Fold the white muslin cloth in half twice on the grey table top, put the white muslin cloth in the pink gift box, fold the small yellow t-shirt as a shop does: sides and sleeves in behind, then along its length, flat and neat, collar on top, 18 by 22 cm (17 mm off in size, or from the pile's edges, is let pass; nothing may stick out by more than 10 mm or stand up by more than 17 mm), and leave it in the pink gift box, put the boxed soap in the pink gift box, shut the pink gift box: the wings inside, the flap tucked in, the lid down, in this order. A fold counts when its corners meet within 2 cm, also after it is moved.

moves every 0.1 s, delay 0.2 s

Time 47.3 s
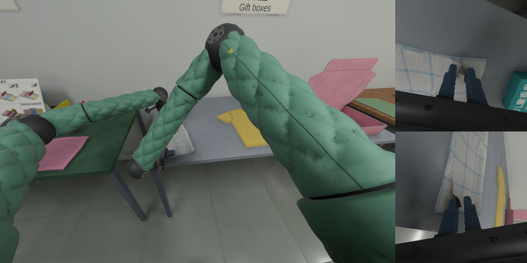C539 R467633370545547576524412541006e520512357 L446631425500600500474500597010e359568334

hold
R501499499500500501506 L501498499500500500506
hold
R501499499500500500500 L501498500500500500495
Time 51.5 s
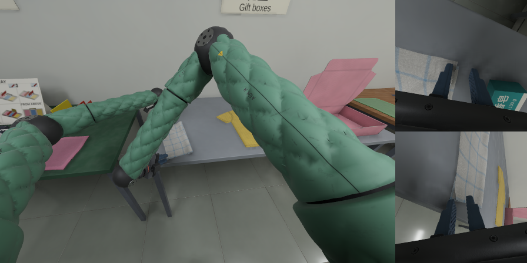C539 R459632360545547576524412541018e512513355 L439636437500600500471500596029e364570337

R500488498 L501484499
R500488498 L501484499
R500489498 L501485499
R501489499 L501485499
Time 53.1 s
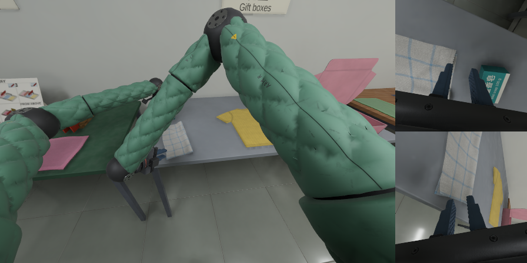C539 R462619358540553575523415548023e526501354 L441623437500600500471500596029e364564337

R538481501485490504505 L514500493
R539484502485491504500 L512500494
R540486502486491504500e582492496 L511500495
R541489502486490504500e583496492 L511501495
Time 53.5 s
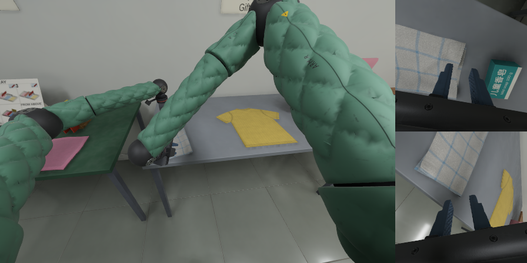C539 R477611359527570567519428567028e558493356 L446623435500600500471500596029e365565338

R540491502485490503504e581502489 L510501496
R539493503485490502500e578507487 L508501497
R537495504485490501500e571509485 L506502498
R537496506485490501500e567511482 L505503498
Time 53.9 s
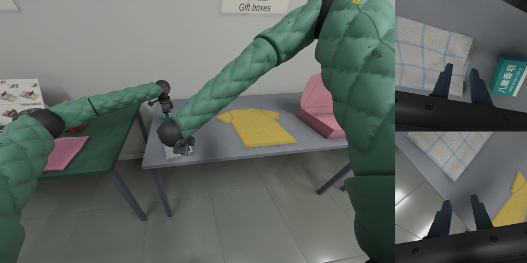C539 R493608360514584553512445583032e591491351 L450624434500600500471500596029e366566339

R538496506485490501503 L505504498
R538496507485490501500 L506504498
R539496509485490501500 L505505498e509504505
R540497510486490500500 L504506498e508505504
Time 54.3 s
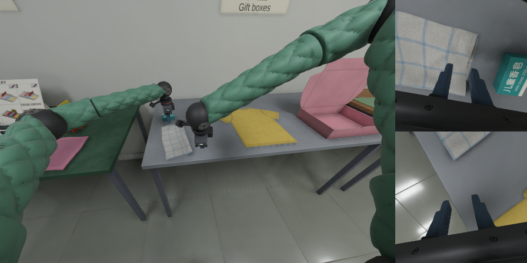C539 R509606363506593535499465594035e619495341 L452626433500600500471500596029e366567340

R541497510486490500504 L504507499e508506504
R542498511485490500500 L503508499
R541498511485490501500 L503507499
R532498509489492501500e523518488 L502505499
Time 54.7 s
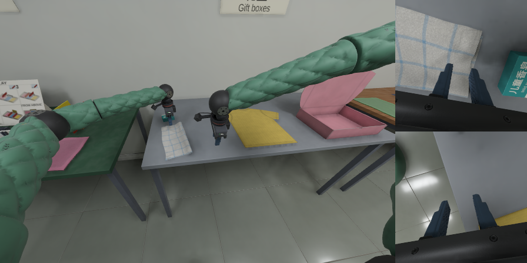C539 R525606368501599515485485598039e640503331 L453630433500600500471500596029e367568340

R522498506493494500500 L501504498
R510498502496497499500
hold
L499499499
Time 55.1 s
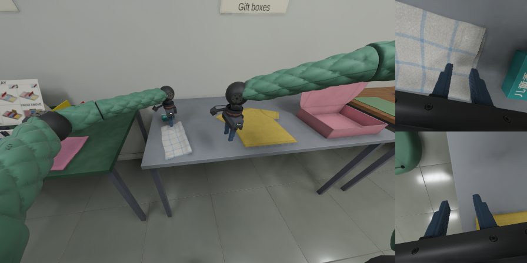C539 R537605371499600501475499597039e648507326 L454632433500600500471500596029e367569340

hold
hold
hold
R498498499
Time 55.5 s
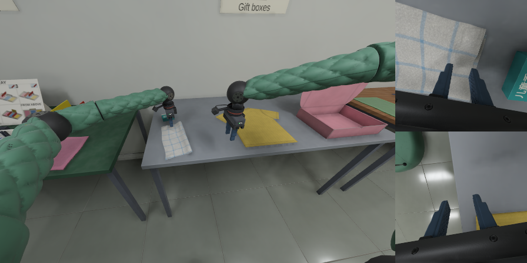C539 R538605371500600500475500597039e648507326 L454632433500600500471500596029e367569340

L498499499
hold
R499499499
L499498499
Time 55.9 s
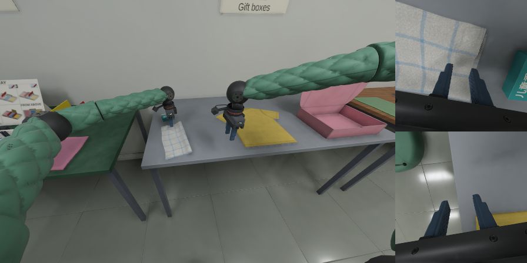C539 R537605372500600500475500597039e648507326 L454632433500600500471500596029e367569340

hold
L499500499
L499504498
L499506497
L498507497
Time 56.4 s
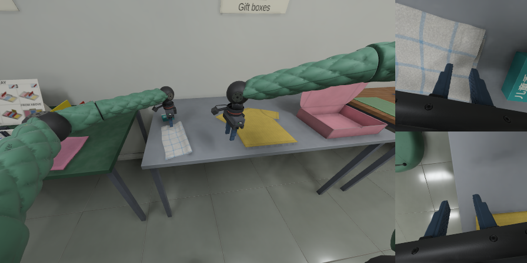C539 R537605372500600500475500597039e648507326 L454633433500600500471500596029e367569340

L498505497
L499502498
hold
hold
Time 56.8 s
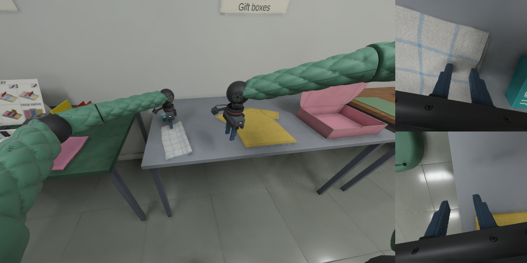C539 R537605372500600500475500597039e648507326 L453636432500600500471500596029e367571340

hold
L499499499
L499500499
L499502499
L499502499
L500502499
L500501499
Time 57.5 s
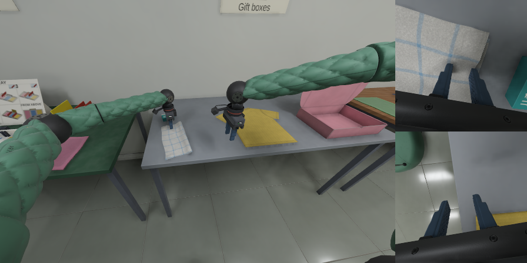C539 R537605372500600500475500597039e648507326 L453636432500600500471500596029e367571340

L500502499
L499502499
hold
hold
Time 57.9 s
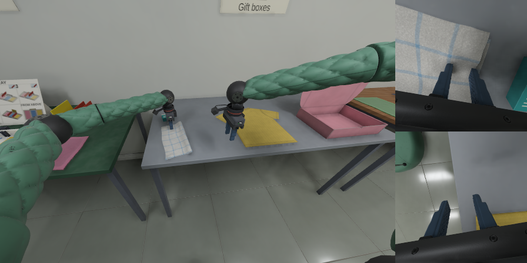C539 R537605372500600500475500597039e648507326 L453637432500600500471500596029e367572340

hold
L500502498500499500495
L500502496
L500502495500500500490
L500502495
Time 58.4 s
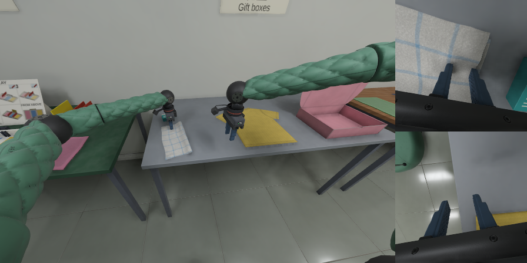C539 R537605372500600500475500597039e648507326 L454637432499600500471500596026e367572340

L500502495500500500492
L501502494
L501502494499500500496
L500501495
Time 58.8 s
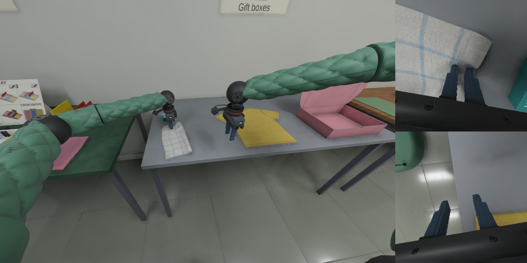C539 R537605372500600500475500597039e648507326 L454637431499600501471499596012e366572339

L500502495500500499495
hold
hold
hold
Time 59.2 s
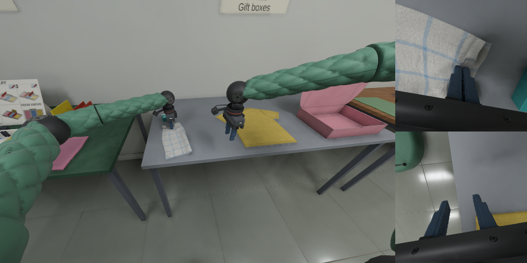C539 R537605372500600500475500597039e648507326 L454637429500600501471499596002e365572339

L499501498
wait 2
L500498497499500500500
L500493496
L501489494502500501500
L501486493504500501500
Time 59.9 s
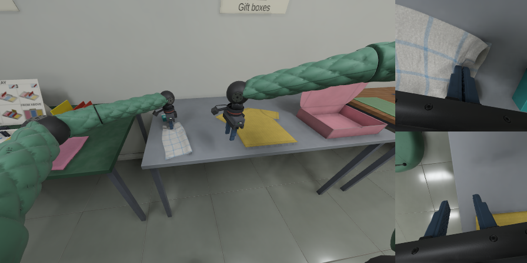C539 R537605372500600500475500597039e648507326 L455637429500600500471500596002e365572339

L501484491505501502500
L501485491504501501500
L502488493503500501500
L501492495
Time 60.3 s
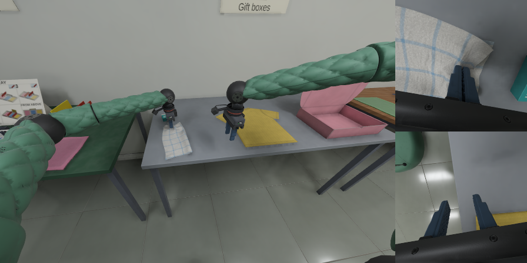C539 R537605372500600500475500597039e648507326 L455631426498600505471494596002e363570337

L500496497501500500500
L499498498
hold
hold
